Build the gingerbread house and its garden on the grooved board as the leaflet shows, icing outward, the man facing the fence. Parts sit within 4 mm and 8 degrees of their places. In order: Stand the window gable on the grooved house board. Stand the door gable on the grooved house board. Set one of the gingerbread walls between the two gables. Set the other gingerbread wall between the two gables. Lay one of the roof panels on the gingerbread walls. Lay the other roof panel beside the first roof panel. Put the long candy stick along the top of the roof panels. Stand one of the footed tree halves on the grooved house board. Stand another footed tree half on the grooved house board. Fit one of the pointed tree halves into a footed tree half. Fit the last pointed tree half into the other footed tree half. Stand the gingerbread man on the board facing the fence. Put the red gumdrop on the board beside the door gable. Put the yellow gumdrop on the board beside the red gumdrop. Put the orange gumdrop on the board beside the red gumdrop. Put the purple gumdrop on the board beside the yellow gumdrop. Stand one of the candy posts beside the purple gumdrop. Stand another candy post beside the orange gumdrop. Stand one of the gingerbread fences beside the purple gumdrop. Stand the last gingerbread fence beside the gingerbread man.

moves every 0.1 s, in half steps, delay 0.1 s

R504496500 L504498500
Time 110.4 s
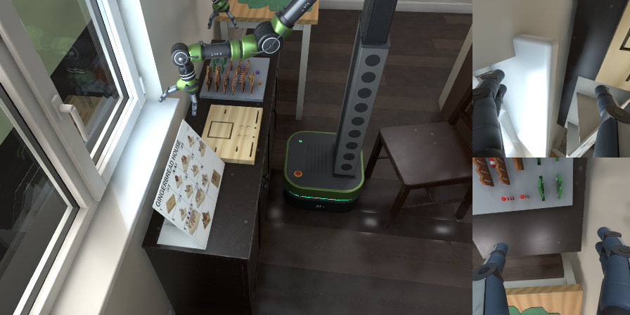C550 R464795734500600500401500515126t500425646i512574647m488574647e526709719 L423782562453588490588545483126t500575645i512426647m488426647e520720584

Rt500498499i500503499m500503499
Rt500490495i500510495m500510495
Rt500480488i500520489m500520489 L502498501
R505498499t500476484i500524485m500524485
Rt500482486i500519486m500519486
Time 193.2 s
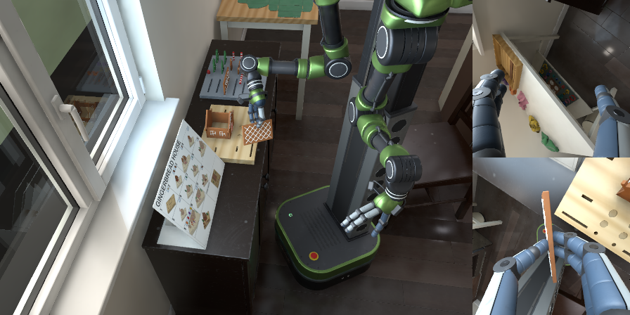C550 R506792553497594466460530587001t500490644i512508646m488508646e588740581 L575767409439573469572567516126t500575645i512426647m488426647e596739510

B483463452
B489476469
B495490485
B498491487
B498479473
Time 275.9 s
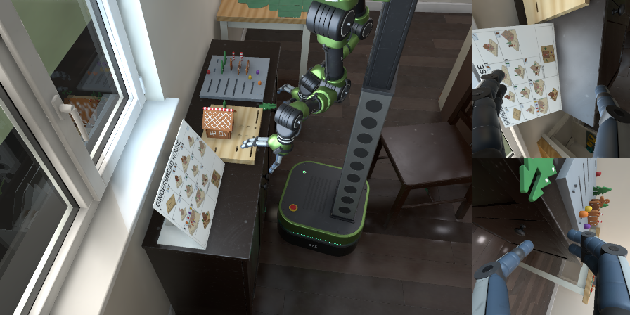C550 R541837632433546558466411531043t500468646i512528647m488529647e624757662 L506787492433573513567567468126t500575645i512426647m488426647e583759555

R499508469526440538500t500513500i500489500m500487500
R499508469521440540500t500506500i500494500m500494500
R499508469518440541500t500506500i500496500m500495500
R500508472515440541500t500504499i500496499m500497499
R500508472514442540500i500498500m500498500
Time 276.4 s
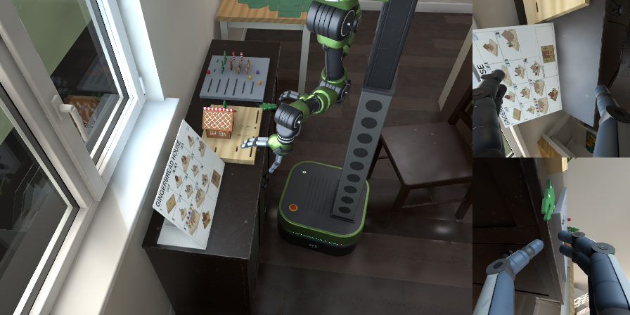C550 R540838626405515528486401505019t500481646i512517647m488518647e614756671 L506787492433573513567567468126t500575645i512426647m488426647e583759555

R500510477508448537500t500501500
R499512478504456533500
R500518484503468523500
R500522488501478514500
hold
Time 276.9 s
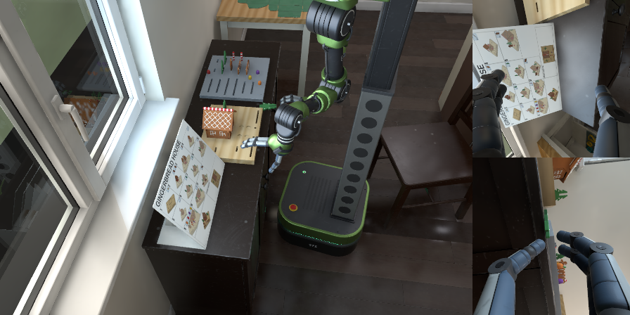C550 R540840621400494501506400500017t500482646i512516647m488517647e609757671 L506787492433573513567567468126t500575645i512426647m488426647e583759555

hold
hold
R502502501
hold
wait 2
R485498498501500503500
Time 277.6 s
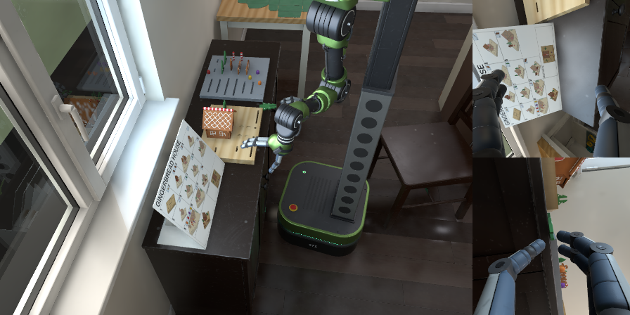C550 R540842621400492498508400500017t500482646i512516647m488517647e609757669 L506787492433573513567567468126t500575645i512426647m488426647e583759555

R469496501
R456494500
R452494500
R457494498502498501500
R468496500 L500500500
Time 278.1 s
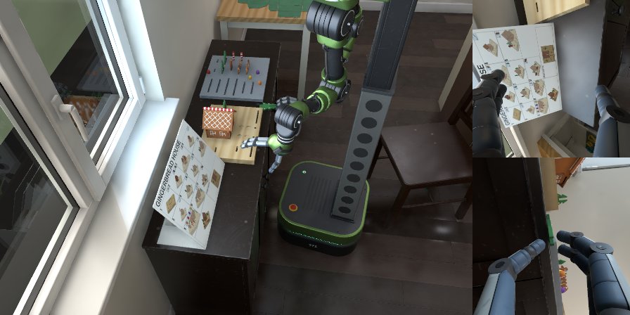C550 R534841621400491498509400500017t500482646i512516647m488517647e618758663 L506787492433573513567567468126t500575645i512426647m488426647e583759555

R483498502
hold
Rt500503501i500495500m500495500
Rt500504501m500494500
Rt500505500i500494500m500494500
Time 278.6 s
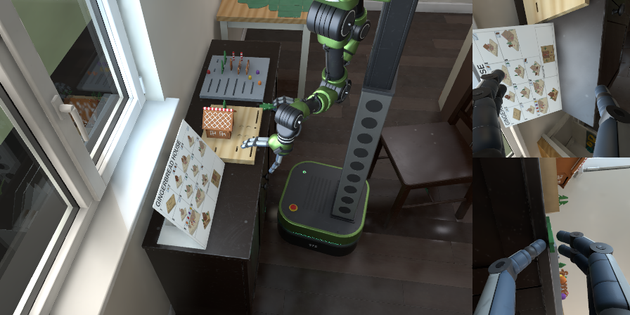C550 R530841621400491497509400500013t500484646i512514647m488515647e622758659 L506787492433573513567567468126t500575645i512426647m488426647e583759555

Rt500506500i500494500m500494500
Rt500505500i500494500m500494500
Rt500505500i500499499m500494499
Rt500504498i500496498m500496498
Rt500509495i500492496m500493496
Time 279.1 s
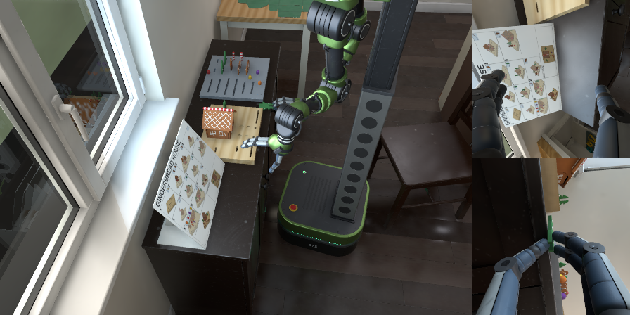C550 R530841621400491497509400500003t500489646i512510647m488509648e622758659 L506787492433573513567567468126t500575645i512426647m488426647e583759555

Rt500512493i500489495m500490494
Rm500490495
R497498498t500510496m500489496
hold
hold
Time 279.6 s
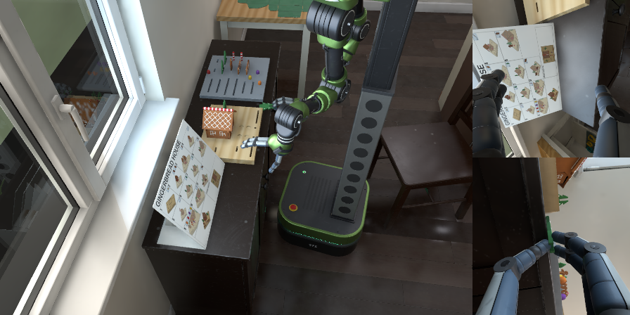C550 R530841621400491497509400500001t500491644i512509646m488509646e622759658 L506787492433573513567567468126t500575645i512426647m488426647e583759555

R497484498
R497466498
R497446498
R498434499
R503424499
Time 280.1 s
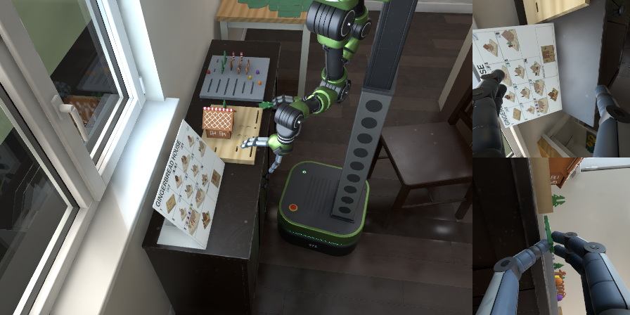C550 R529835621400491497509400500001t500490644i512508646m488509647e626756662 L506787492433573513567567468126t500575645i512426647m488426647e583759555

R503414499
R503418499
R501432498
R500456500
hold
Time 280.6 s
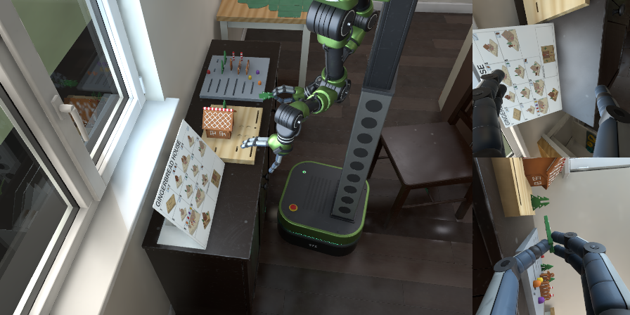C550 R530820621400491497509400500001t500490644i512508646m488509647e633752669 L506787492433573513567567468126t500575645i512426647m488426647e583759555

hold
hold
R501498498
hold
hold
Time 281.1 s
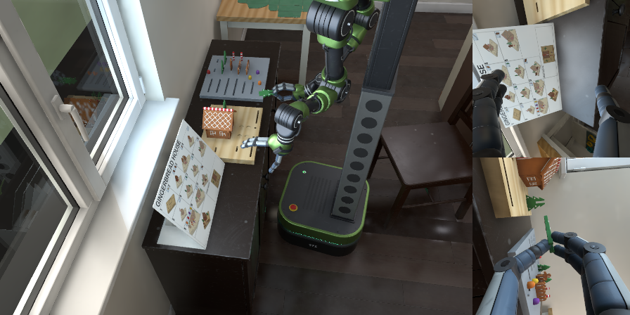C550 R530818621400491497509400500001t500490644i512508646m488509647e633751670 L506787492433573513567567468126t500575645i512426647m488426647e583759555

hold
B500500503
B500500513
B499500528
B499501543
Ri500491497m500489495 B499501555
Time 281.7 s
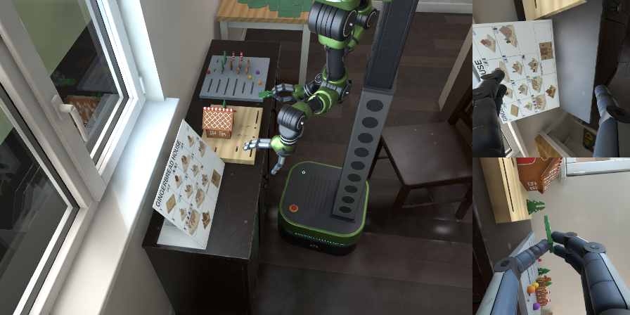C550 R528818618401491493509400500001t500490644i512508646m488509647e630751671 L510787488432573510568567471126t500575645i512426647m488426647e584759554

B498501565
B498501571
B498501574
B498501574
B498501570
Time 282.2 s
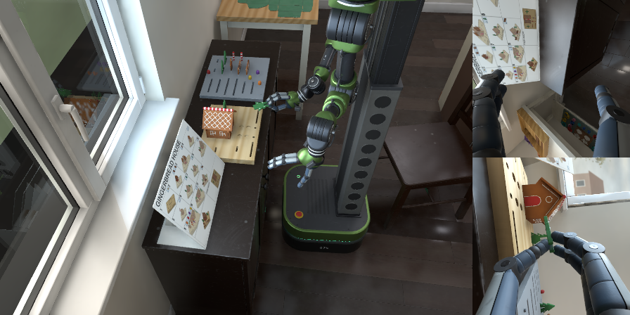C550 R521818599405491470509400502001t500490644i512508647m488509647e608751674 L534787468432573494573567487126t500575645i512426647m488426647e590759550

B499501563
B499501553
B499501541
B499500526
B499500511
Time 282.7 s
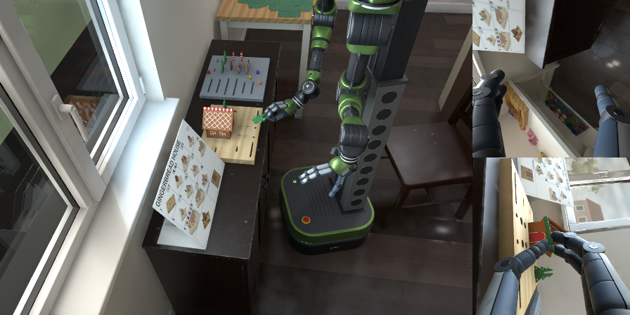C550 R519818579414491450508400504001t500490644i512508647m488509647e586751672 L561787455435573479574567504126t500575645i512426647m488426647e598759547

hold
hold
hold
hold
R494488478501500498500
R487478458504502493500
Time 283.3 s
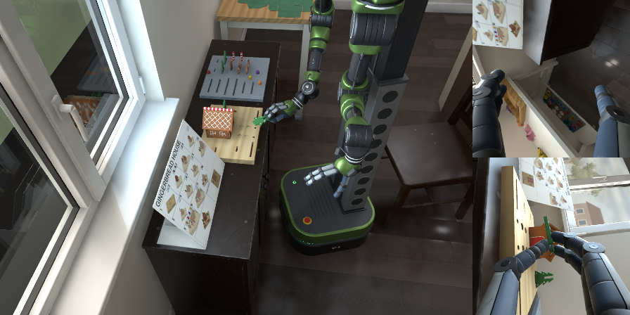C550 R520818579415491449508400504001t500490644i512508647m488509647e586751672 L562787455435573478574567505126t500575645i512426647m488426647e598759547

R470466436509510480500
R455460426516516465500
R442462429519520447500
R435468437520522433500
R433474445519524423500
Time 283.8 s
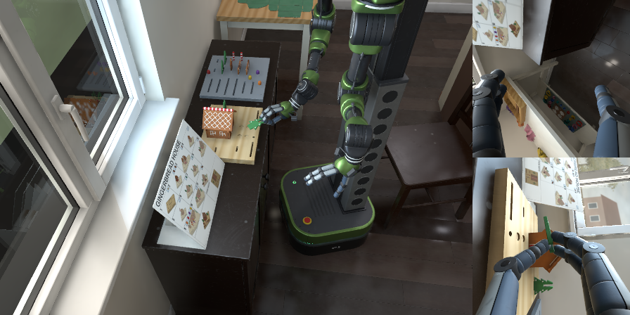C550 R511812567410513458488401495001t500490644i512508647m488509647e589756662 L562787455435573478574567505126t500575645i512426647m488426647e598759547

R431476448517524419500
R429476452513524417500
R426476452509524417500
R422476455502526416500
R419476456497528417500
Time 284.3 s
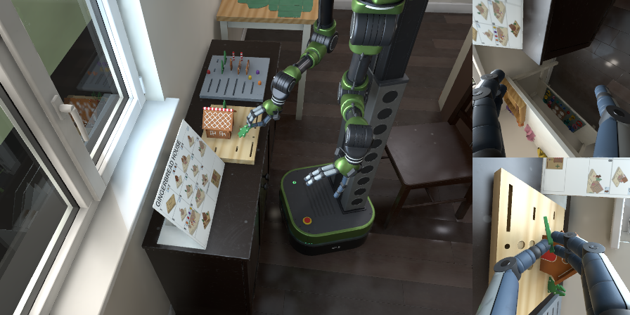C550 R497809557427564476436423492001t500490644i512508647m488509647e578763632 L562787455435573478574567505126t500575645i512426647m488426647e598759547

R416476458485530422500
R412478461474534429500
R399484467470536436500
R386494478473532443500t500510496i500491496m500488494
R378506492483520458500
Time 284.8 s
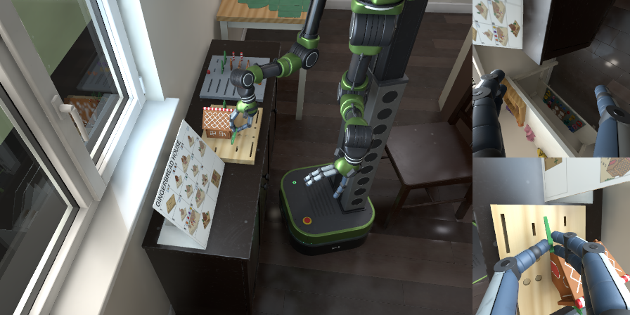C550 R479806548463590478407466517001t500490644i512508647m488509647e550759611 L562787455435573478574567505126t500575645i512426647m488426647e598759547

R379518506494508471500
R406530510503496479500
R439538509508490482500
R474534506510488483500
R491524504507490488500
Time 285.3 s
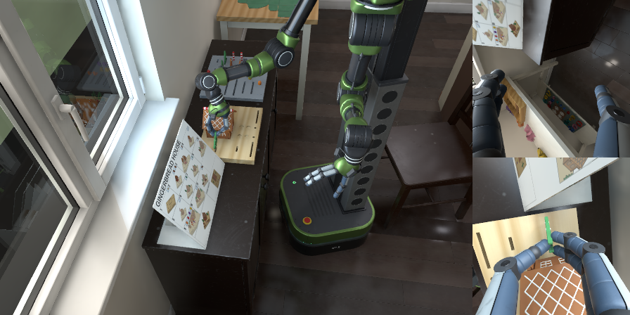C550 R460811548483596478403487520001t500490645i512508647m488508646e528748603 L562787455435573478574567505126t500575645i512426647m488426647e598759548

R499512502505494491500
hold
R502500501
hold
hold
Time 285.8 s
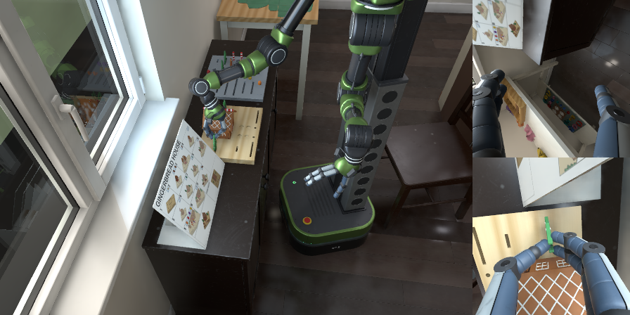C550 R459814548488597480402492516001t500490645i512508647m488508646e524745601 L562787455435573478574567505126t500575645i512426647m488426647e598759548

hold
R503500502503504502500
R503500502506506501500
R502502501507504500500
R502504501504502500500
R502506501
R503508502
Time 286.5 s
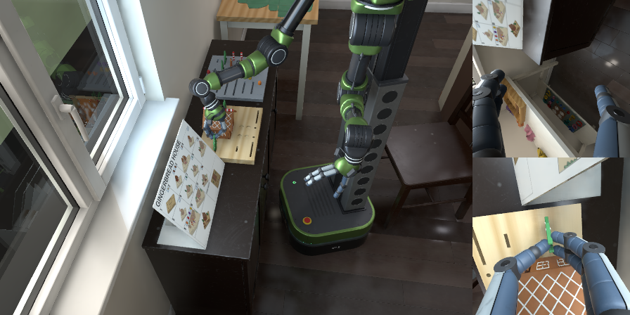C550 R459815548488598484402491519001t500490645i512508647m488508646e524745601 L562787455435573478574567505126t500575645i512426647m488426647e598759548

R502508504
R502506504
R501504505
R503502506503500499500
R502500501511500497500
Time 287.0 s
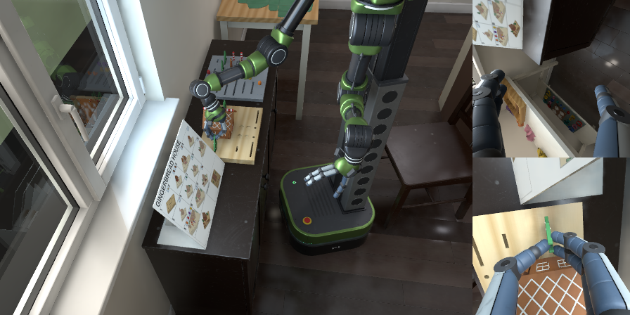C550 R459816549487598484402491519001t500490645i512508647m488508646e524745601 L562787455435573478574567505126t500575645i512426647m488426647e598759548

R499502490521500496500
R496504479531500495500
R496506475535500495500
R499502481528500495500
hold
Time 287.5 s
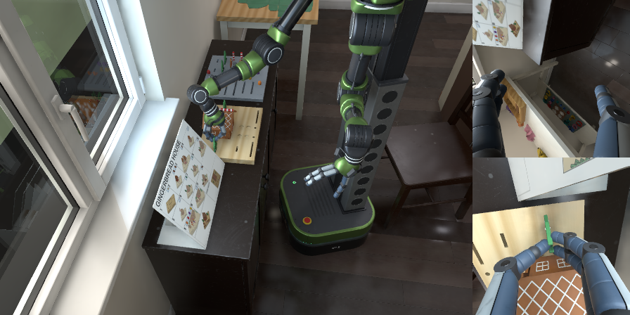C550 R459817546490599498402491517001t500490645i512508646m488508646e519738594 L562787455435573478574567505126t500575645i512426647m488426647e598759548

hold
hold
hold
hold
hold
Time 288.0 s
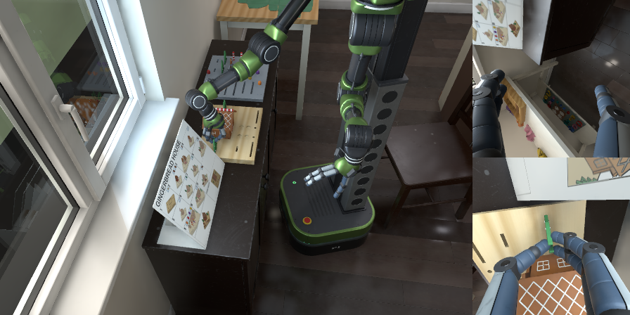C550 R459817545491599505402490517001t500490645i512508646m488508646e516734590 L562787455435573478574567505126t500575645i512426647m488426647e598759548

hold
R503498502
hold
hold
hold
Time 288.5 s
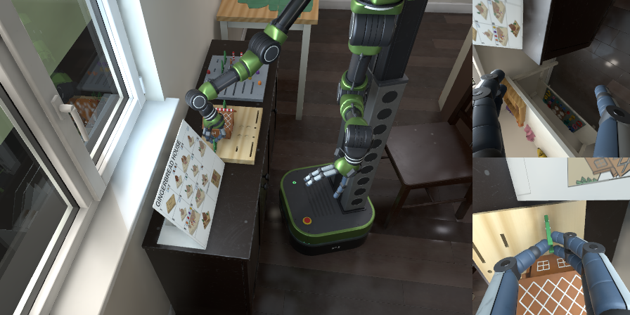C550 R459817545491599505402490517001t500490645i512508646m488508646e516734590 L562787454435573479574567505126t500575645i512426647m488426647e598759548

R502504501
R502510501
R501512498
R501512498t500508497i500493497m500492496
Rt500502499i500498499m500497499
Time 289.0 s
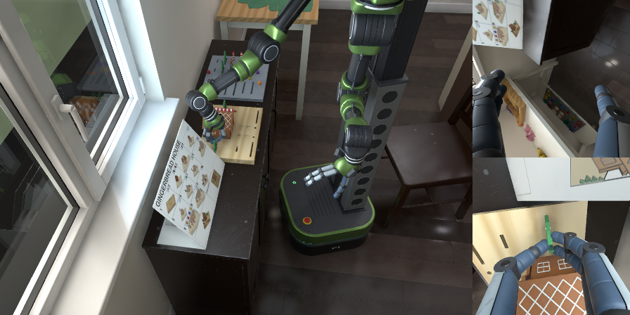C550 R459819545491599505402490517001t500490645i512508646m488508646e515732589 L562787455435573479574567505126t500575645i512426647m488426647e598759548

Rt500499500i500501500m500501500
Rt500497500i500502500m500502500
Rt500497500i500503500m500503500
Rt500496500i500504500m500504500
Rt500495500i500506500m500506500
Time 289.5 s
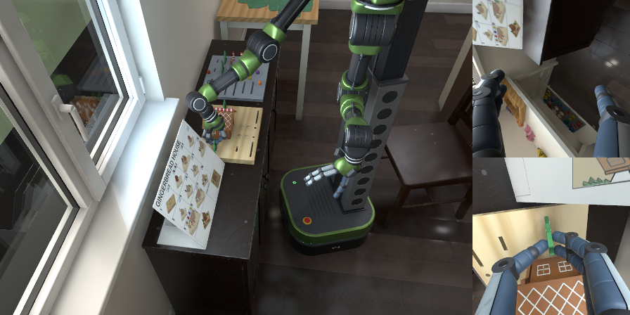C550 R459820545491599505402490517007t500487645i512511647m488511647e514732589 L562787455435573479574567505126t500575645i512426647m488426647e598759548

Rt500497501
Rt500498501m500503500
Ri500502500
hold
hold
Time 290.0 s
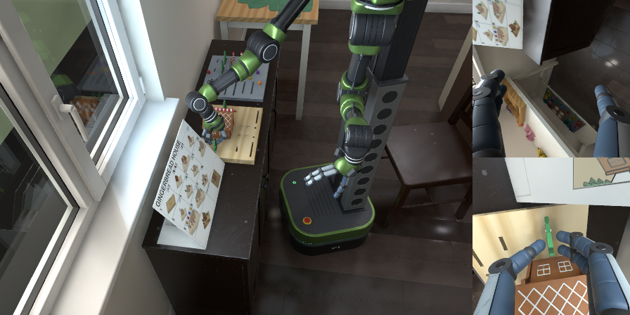C550 R459820545491599505402490517016t500483646i512516647m488516647e514732589 L562787455435573478574567505126t500575645i512426647m488426647e598759548

hold
R503478502497502505500
R503458502494506510500
R506442506487510523500
R507434511482514531500
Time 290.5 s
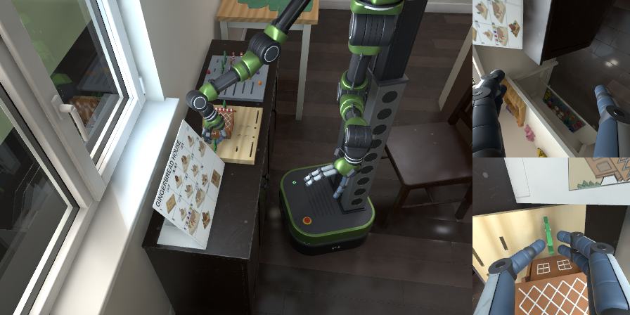C550 R458816544488599503403488519017t500483646i512516647m488516647e520739593 L562787454435573479574567505126t500575645i512426647m488426647e598759548

R511422525478520538500
R514408540474524541500
R515400566474532533500
R516402592474544522500
R512426615476558505500
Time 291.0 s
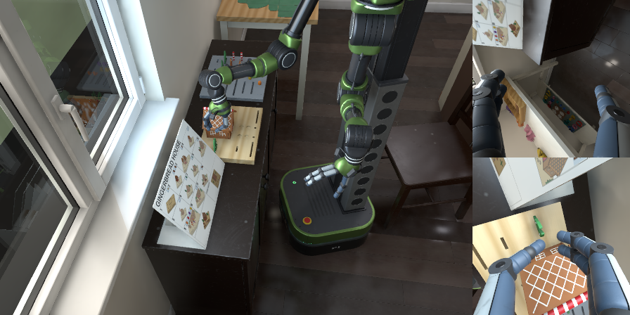C550 R460799551464593492412469537017t500483646i512517647m488516647e540755608 L562787455435573479574567505126t500575645i512426647m488426647e598759547

R510458631481572489500
R504488641486580476500
R504504645490582469500
R503512647494582466500
R504516648498580467500
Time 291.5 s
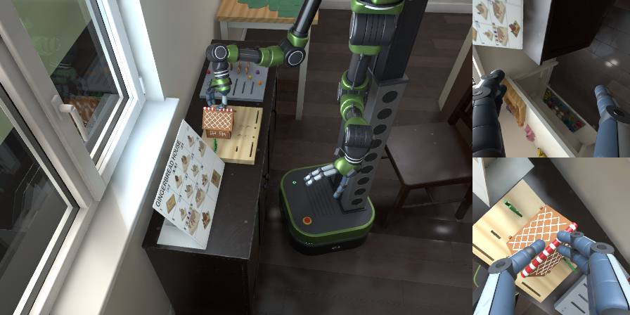C550 R461793579471596498441484579017t500483646i512517647m488516647e546759619 L562787455435573479574567505126t500575645i512426647m488426647e598759547

R503516650501578466500
R503516650504576465500
R503516650503578471500
R503518647503582479500
R506520645503586488500
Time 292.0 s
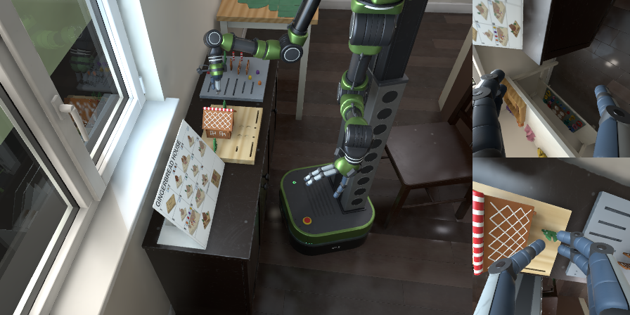C550 R461796606494600507484492598017t500483646i512517647m488516647e545759625 L562787455435573478574567505126t500575645i512426647m488426647e598759547

R507522643501586494500
R509532637501576498500
R510546626502560501500
R512556604502538501500
R511556580
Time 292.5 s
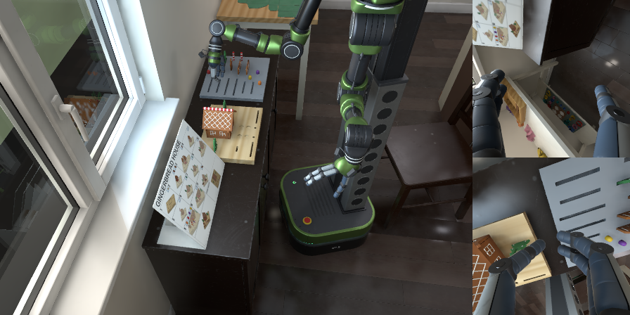C550 R462803638505600507541491591017t500483646i512517647m488516647e550760633 L562787455435573478574567505126t500575645i512426647m488426647e598759547

R510540550
R507522525
hold
hold
hold
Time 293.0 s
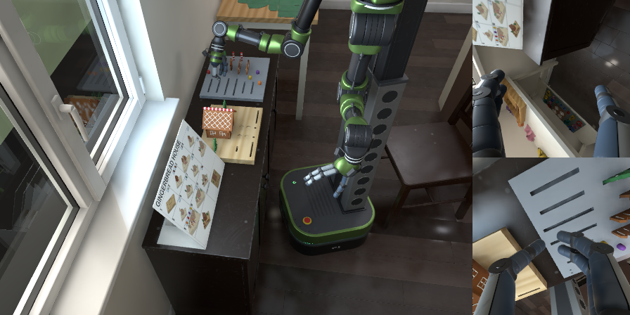C550 R463810646506600507546491589017t500483646i512517647m488516647e550761634 L562787455435573478574567505126t500575645i512426647m488426647e598759547

hold
hold
hold
R501498498
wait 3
R503496499 L503496499
R503486499e500486500 L503486499e500486500
R503468499e500468500 L503468499e500468500
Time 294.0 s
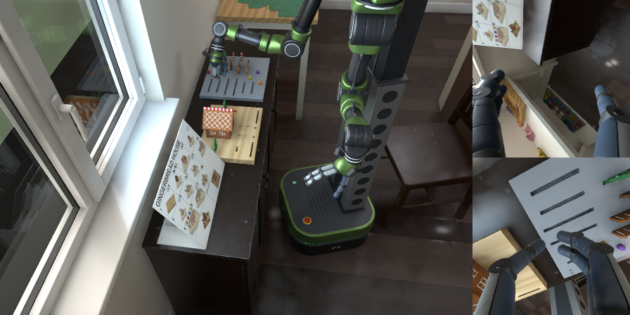C550 R463810646505600507546491589017t500483646i512517647m488516647e550761634 L562787455435573478574567505126t500575645i512426647m488426647e598759547

R502448501e500452500 L503450499e500452500
R502434501e500446500 L503436499e499446497
R503434499e498444499 L503434499e500446496
R501438498e500444500 L502438501e501446498
R501444498e500446500 L500444500e500446500
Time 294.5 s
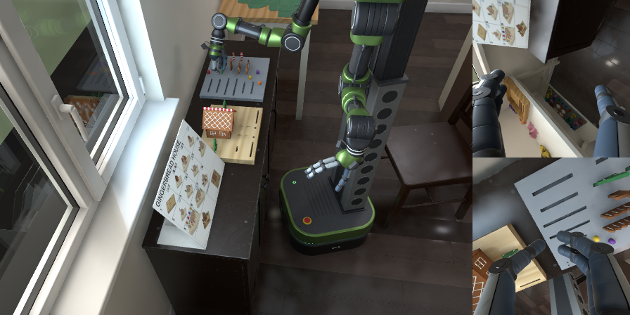C550 R463799646505600507546491589017t500483646i512517647m488516647e550752634 L562776455435573478574567505126t500575645i512426647m488426647e598751547

R500452500e500446500 L502456501e501444503
R502468501e501458498 L503470499e501456503
L503486499
hold
R503498499
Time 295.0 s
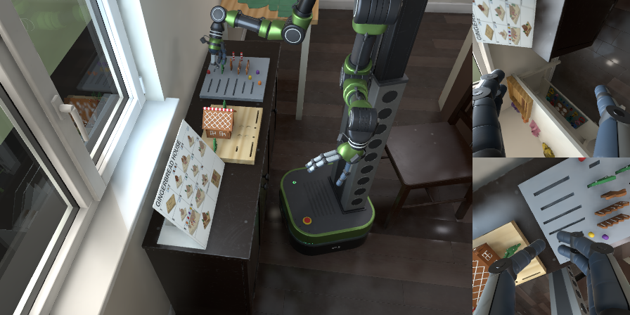C550 R463792646506600507546491589017t500483646i512517647m488516647e550742634 L562769455435573478574567505126t500575645i512426647m488426647e598741547

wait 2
R503502518502510501500
R505508540502520501500
R506516570500536500500
R507520592500548500500
R507526612500560500500
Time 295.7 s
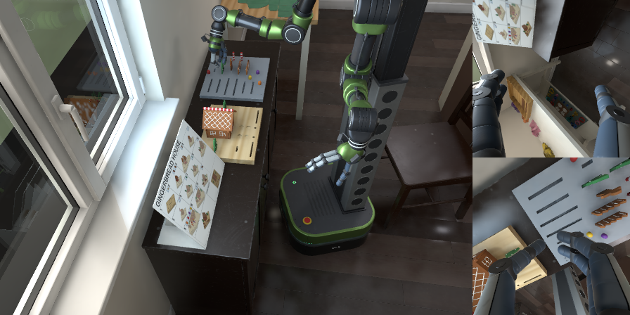C550 R463793651506600507554491584017t500483646i512517647m488516647e551742635 L562769455435573478574567505126t500575645i512426647m488426647e598741547

R507528624502566501500
R507530631502570501500
R509530632503572502500
R510532635503572502500
R510530635503572502500
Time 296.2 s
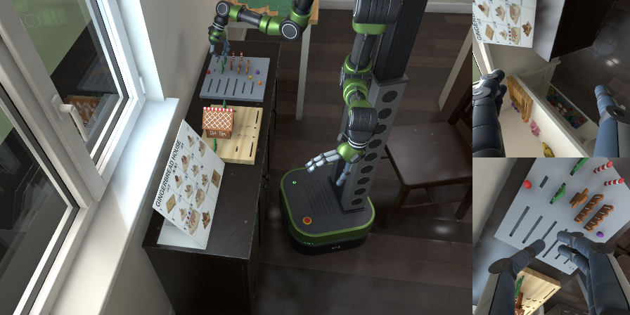C550 R464799676509600504585491552017t500483646i512517647m488516647e549741641 L562769455435573478574567505126t500575645i512426647m488426647e598741547

R510530635502570501500
R509530632502570501500
R509530621502564501500
R507528603503556502500
R505528572503540502500
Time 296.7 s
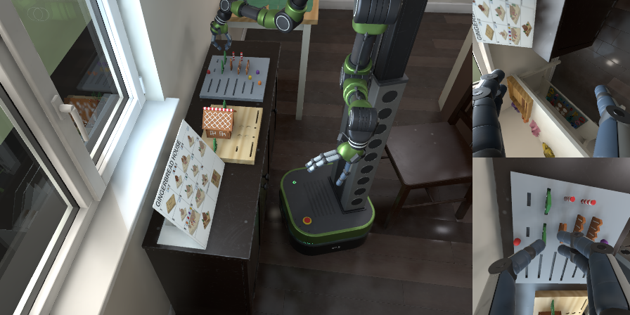C550 R465806703509600499599491504017t500483646i512517647m488516647e544737651 L562769455435573478574567505126t500575645i512426647m488426647e598741547

R504526544503524499500
R503518518
hold
R503502499502502501500
hold
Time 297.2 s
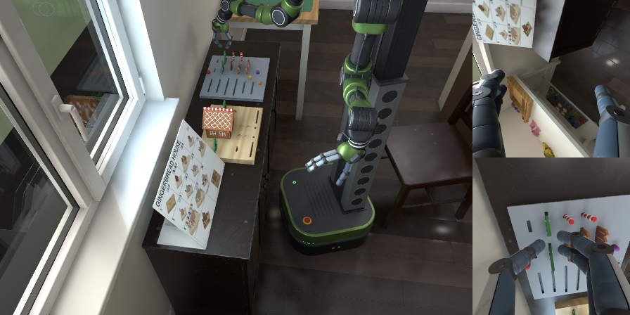C550 R465811713510600498599490486017t500483646i512517647m488516647e541735656 L562769455435573478574567505126t500575645i512426647m488426647e598741547

hold
hold
R501514498
R502532497
R502548497
